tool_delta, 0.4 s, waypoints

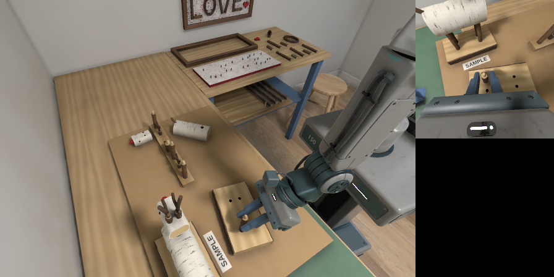R 94 523 223, -66 74 -14, -21 0 98, 22. Camera 619, 0 72 69, 100 -1 0

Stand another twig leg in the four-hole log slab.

R533506452500501501500
